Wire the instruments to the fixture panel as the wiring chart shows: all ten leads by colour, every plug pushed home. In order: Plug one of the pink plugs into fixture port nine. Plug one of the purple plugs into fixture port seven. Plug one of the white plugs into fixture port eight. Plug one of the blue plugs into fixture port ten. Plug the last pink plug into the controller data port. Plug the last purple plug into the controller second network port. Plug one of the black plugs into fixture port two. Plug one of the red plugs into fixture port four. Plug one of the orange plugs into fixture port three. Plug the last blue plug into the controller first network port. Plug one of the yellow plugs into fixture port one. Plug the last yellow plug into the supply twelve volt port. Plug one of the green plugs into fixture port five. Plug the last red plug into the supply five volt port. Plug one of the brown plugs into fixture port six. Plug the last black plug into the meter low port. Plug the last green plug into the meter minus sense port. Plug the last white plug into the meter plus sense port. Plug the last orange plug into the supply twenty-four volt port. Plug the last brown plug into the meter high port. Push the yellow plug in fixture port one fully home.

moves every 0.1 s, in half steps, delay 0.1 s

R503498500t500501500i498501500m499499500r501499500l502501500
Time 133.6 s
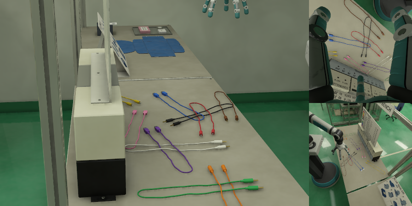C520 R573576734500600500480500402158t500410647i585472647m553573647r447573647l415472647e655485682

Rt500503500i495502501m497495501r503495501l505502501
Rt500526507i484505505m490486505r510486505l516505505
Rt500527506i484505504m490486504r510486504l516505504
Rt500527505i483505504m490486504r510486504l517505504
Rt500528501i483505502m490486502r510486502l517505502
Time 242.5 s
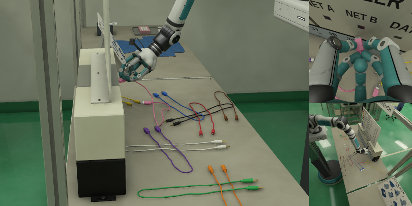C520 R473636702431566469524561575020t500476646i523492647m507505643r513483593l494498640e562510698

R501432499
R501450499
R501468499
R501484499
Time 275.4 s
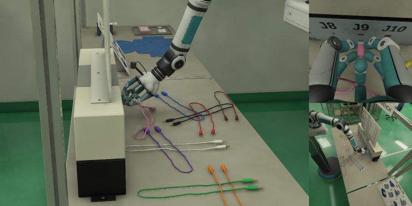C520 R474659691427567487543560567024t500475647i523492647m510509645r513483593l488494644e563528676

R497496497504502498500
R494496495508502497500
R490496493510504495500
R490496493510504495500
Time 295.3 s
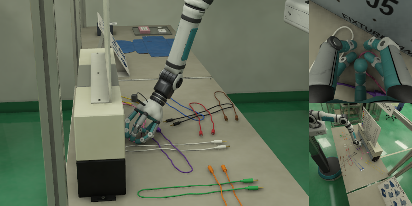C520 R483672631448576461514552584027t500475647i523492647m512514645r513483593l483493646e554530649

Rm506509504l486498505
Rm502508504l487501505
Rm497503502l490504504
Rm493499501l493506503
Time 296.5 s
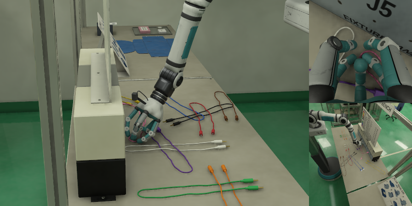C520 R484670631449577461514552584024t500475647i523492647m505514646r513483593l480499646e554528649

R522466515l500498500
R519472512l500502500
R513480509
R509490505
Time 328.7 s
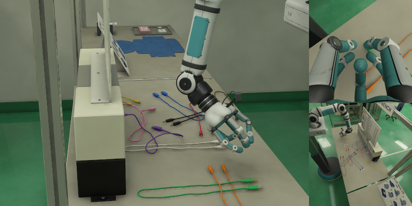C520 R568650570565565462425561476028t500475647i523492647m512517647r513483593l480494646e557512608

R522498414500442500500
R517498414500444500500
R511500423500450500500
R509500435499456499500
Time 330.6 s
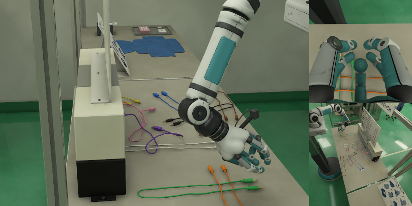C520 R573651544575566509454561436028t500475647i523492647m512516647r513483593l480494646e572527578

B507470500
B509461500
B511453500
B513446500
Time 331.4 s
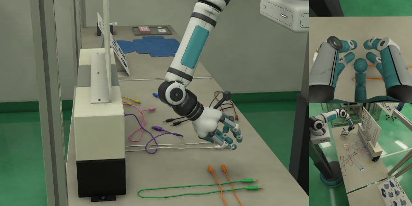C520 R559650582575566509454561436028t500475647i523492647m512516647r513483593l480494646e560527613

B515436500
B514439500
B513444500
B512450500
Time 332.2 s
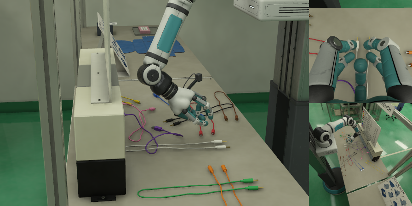C520 R543650627575566509454561435028t500475647i523492647m512516647r513483593l480494646e542527660

hold
hold
hold
hold
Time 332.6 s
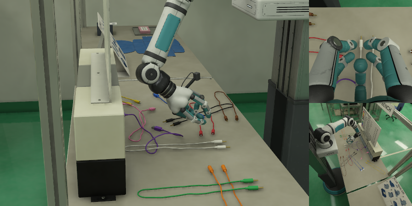C520 R542650627575566509454561436028t500475647i523492647m512516647r513483593l480494646e542527661

hold
hold
hold
hold
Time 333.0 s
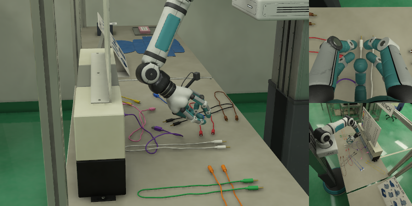C520 R542650628575566509454561436028t500475647i523492647m512516647r513483593l480494646e541527661

R504504501
R506510503
R506522503
R504532501
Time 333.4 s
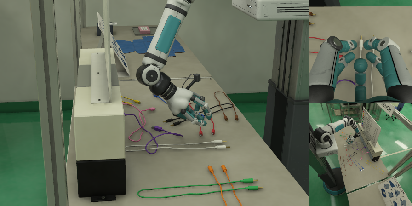C520 R543653628575566509454561436028t500475647i523492647m512516647r513483593l480494646e542529661

R504538501
R504536501
R503528503
R502518504
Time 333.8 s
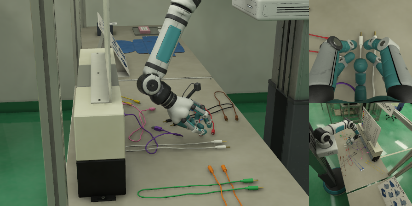C520 R543660628575565509454561436028t500475647i523492647m512516647r513483593l480494646e542536661

R500508503
hold
R501498501
hold
R503498503
R509500503
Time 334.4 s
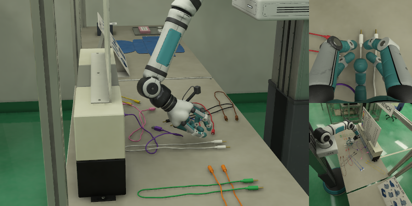C520 R543663628575566509454561436028t500475647i523492647m512516647r513483593l480494646e542539662

R517502502
R528506505
R536512506500502500500
R541518506
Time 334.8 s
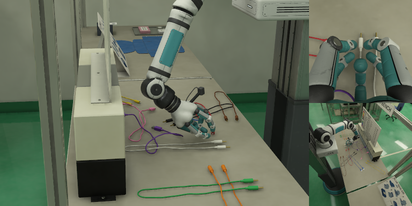C520 R548664628575566508454561436028t500475647i523492647m512516647r513483593l480494646e543538660

R538522506500502500500
R528524505
R519524504
R509520503499502501500
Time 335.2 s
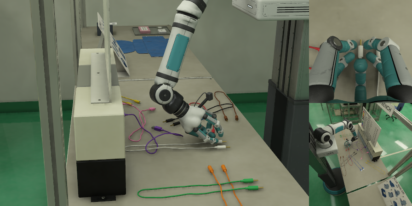C520 R554670629575566508453561436028t500475647i523492647m512516647r513483593l480494646e545541659

R506516503
R501510501
R503506503500500500500l500501501
R503504503m498504501l499504501
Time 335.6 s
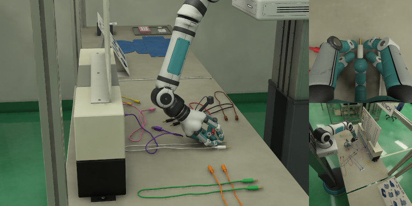C520 R554672629575566507452561436028t500475647i523492647m513514646r513483593l482491646e545542659

Rm496506502l498507502
Rm495509502l496509502
Rm493511502l494510502
Rm494511502l493510502
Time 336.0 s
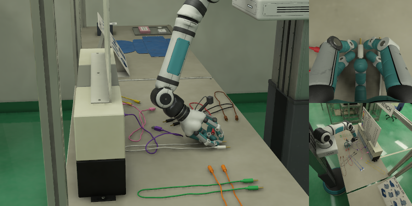C520 R554672629575566507453561437028t500475647i523492647m513515647r513483593l482493647e545543659

R504506501m491497499l507508498
Rm490494497l513508492
hold
Rm494500499l504502497
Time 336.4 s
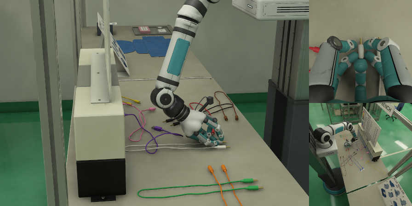C520 R554673628575566507453561436024t500475647i523492647m510510646r513483593l490498643e545543659

Rm495506501l503502499
Rm496507502l504502498
Rm497508502l505503497
Rm498509503l505502497
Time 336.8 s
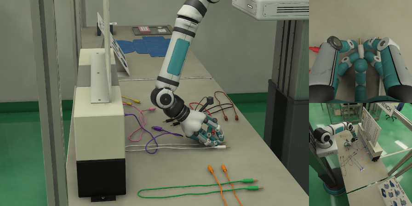C520 R554672628575566507452561436025t500475647i523492647m510511646r513483593l490497643e545543659

Rm498510503
Rm499511504
hold
Rm500512504l503501498
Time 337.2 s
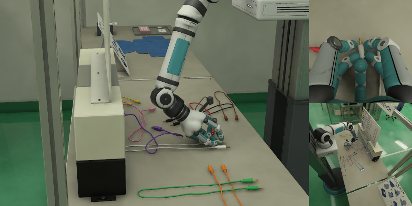C520 R554672629575566507453561436025t500475647i523492647m511511646r513483593l491497643e545543659

hold
Rm492497500l508504498
Rm489490492l512505492
hold
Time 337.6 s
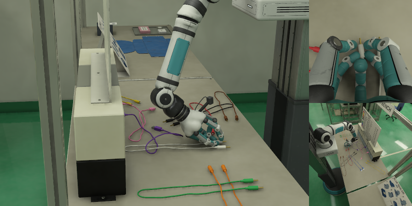C520 R554672628575566507452561436024t500475647i523492647m510510647r513483593l492497644e545543659

Rm489493492l511506490
Rm489494493l510507492
Rl509507493
hold
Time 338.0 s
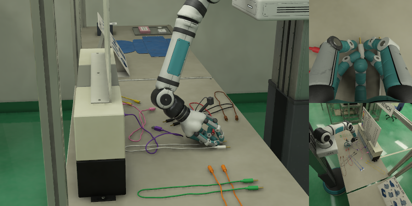C520 R555673629575566507452561437024t500475647i523492647m511509646r513483593l493497642e545543659

Rl509506493
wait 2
R503492503
R503484503
R501476501
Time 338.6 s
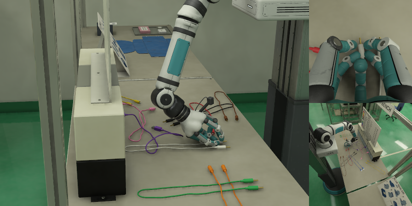C520 R555672629575566507452561437025t500475647i523492647m510511646r513483593l493497642e545542659

R501468501
R501462501
R501460501
R500468503
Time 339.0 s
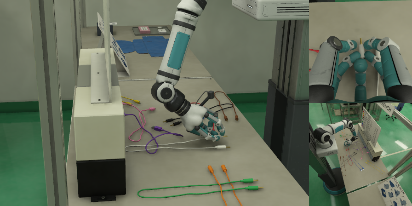C520 R555666629575566507452561437025t500475647i523492647m510511646r513483593l493497642e545536658

R500478503
R503488503
hold
R501498501
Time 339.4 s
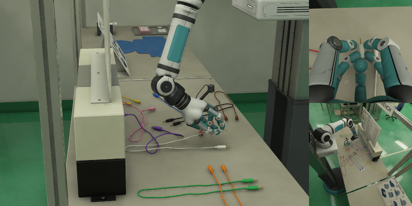C520 R555661629575566507452561437025t500475647i523492647m510511646r513483593l493497642e544531658

hold
R501496501
R501486501
R501474501
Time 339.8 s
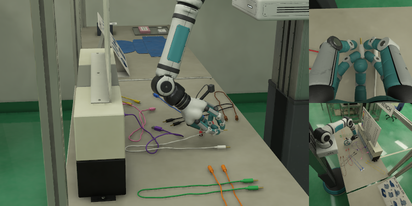C520 R555661629575566507453561437025t500475647i523492647m510511646r513483593l493497642e544531658

R502462504
R502456504
R501460501
R501468501
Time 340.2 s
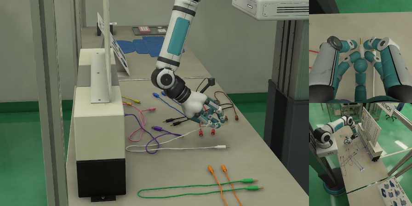C520 R555653629575566507452561437025t500475647i523492647m510511646r513483593l493497642e544522658

R503482503
hold
R501498501
hold
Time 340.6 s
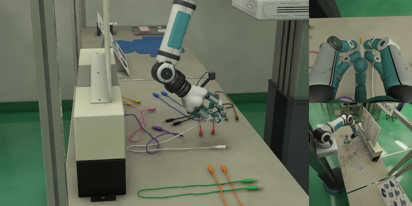C520 R555650629575566507452561437025t500475647i523492647m510511646r513483593l493497642e544520658

hold
B499496500
B496484499
B493469499
B490457499
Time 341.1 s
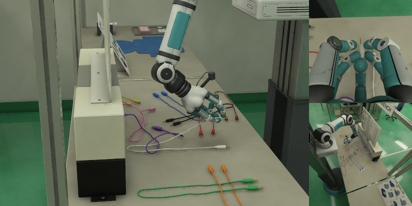C520 R555651630575566507453561437025t500475647i523492647m510511646r513483593l493497642e545520661

R502494510 B489452498
B490456498
B493467499
B497483500
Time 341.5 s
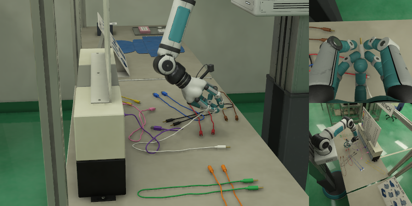C520 R556650653575566506452561437025t500475647i523492647m510511646r513483593l494497642e546519681

hold
hold
hold
hold
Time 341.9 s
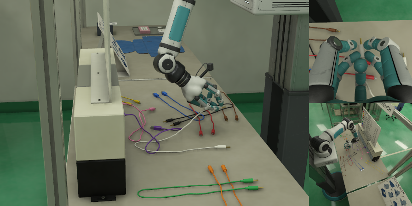C520 R557651655575566507452561437025t500475647i523492647m510511646r513483593l494497642e547520685

hold
hold
hold
hold
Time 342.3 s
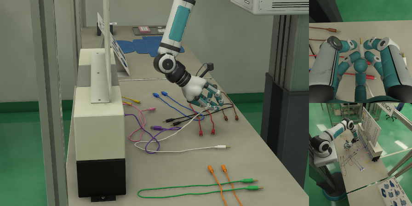C520 R557650656575566507452561437025t500475647i523492647m510511646r513483593l494497642e547520685

R502500510501494501500
R501500520503486506500
R497502533506474508500
R496504543507464510500
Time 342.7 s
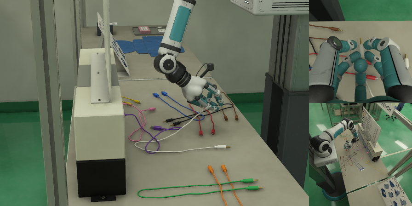C520 R556651658574567511454561435025t500475647i523492647m510511646r513483593l494497642e547519685

R492506553510454512500
R488504560512446514500
R484502559512444514500
R479502555510442512500
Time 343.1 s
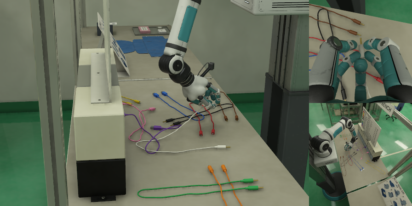C520 R553652671557571541475563426025t500475647i523492647m510511646r513483593l494497642e552518680

R474500552512442511500
R471498549510442510500
R466496542509442508500
R462494538510440507500
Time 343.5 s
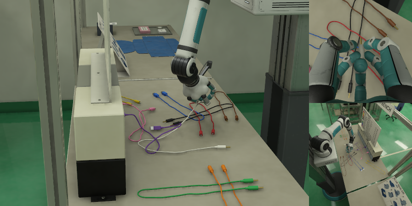C520 R547653681533571563498567425025t500475647i523492647m510511646r513483593l494497642e556517677

R456494533509440505500
R454494526507440504500
R451494520509440503500
R448494517509440503500
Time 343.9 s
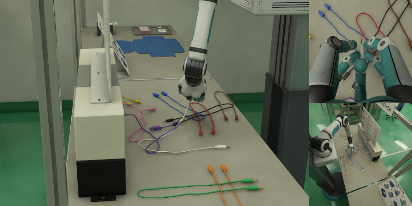C520 R536652688500567574527571435025t500475647i523492647m510511646r513483593l494497642e560515674

R447494513507442501500
R445494509507442498500
R443494502508440497500
R442496498508440497500
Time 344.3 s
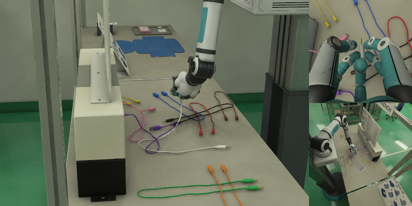C520 R523651690468563570552574457025t500475647i523492647m510511646r513483593l494497642e562514673

R443496494508440497500
R445496492507442495500
R444498489508442494500
R444498487508440494500
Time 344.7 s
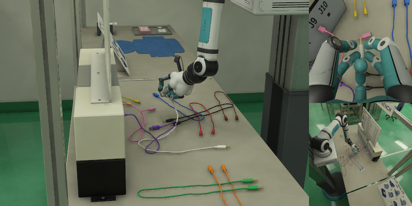C520 R508650687440561552568573492025t500475647i523492647m510511646r513483593l494497642e559512675

R447500484508440494500
R448500482510442493500
R450502481508442491500
R453502481508442491500
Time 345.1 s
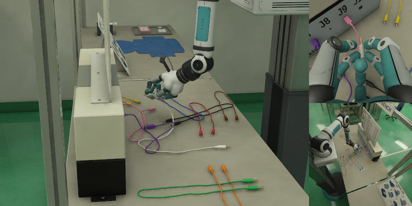C520 R497650683427562530568569523025t500475647i523492647m510511646r513483593l494497642e555511679

R457506482508446491500
R458510483508452491500
R460518487505462494500
R461526492503474497500
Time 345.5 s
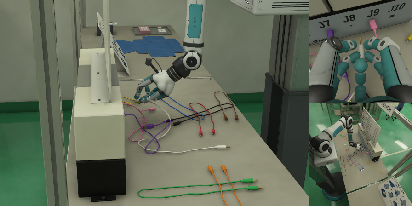C520 R487652677425566505558562553025t500475647i523492647m510512646r513483593l494497642e548511686

R467528494501486499500
R473522497501494499500
R482514499
R489506500
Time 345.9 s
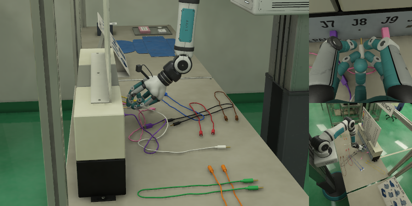C520 R479659675426567497552559562025t500475647i523492647m510512646r513483593l494497642e543517691

R496500502
hold
hold
hold
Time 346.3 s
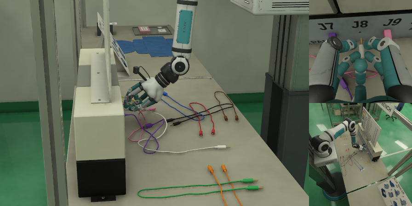C520 R478659675426567497552559562025t500475647i523492647m510512646r513483593l494497642e542518691

R497498503499498501500
R493498502499494501500
R490498502500494500500
R487496502500494500500
R487496502
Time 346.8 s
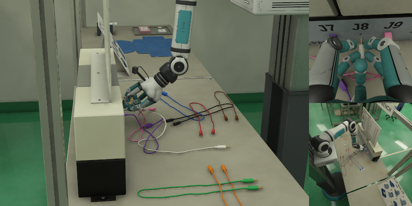C520 R476659674426567495550560563025t500475647i523492647m510512646r513483593l494497642e541518692

R489498503
R492498500
R494498500
hold
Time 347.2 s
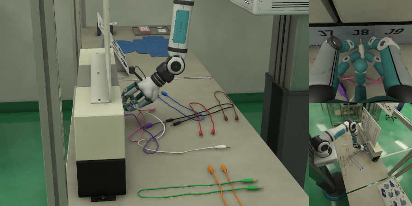C520 R473659674426567493549560564025t500475647i523492647m510512646r513483593l494497642e540518693

hold
R496498502499498504500
R493498502499498507500
R492496500499500510500
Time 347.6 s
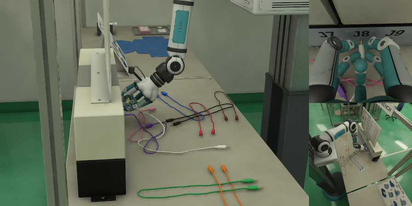C520 R473659674425566493548560564025t500475647i523492647m509512646r513483593l494497642e540519694

R490496499498500511500
hold
hold
hold
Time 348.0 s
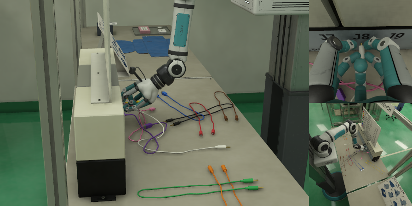C520 R472659674422562492544564563025t500475647i523492647m509513646r513483593l493498642e540521693

hold
Rm501502499l496499500
Rm504506500l493498501
Rl493498500
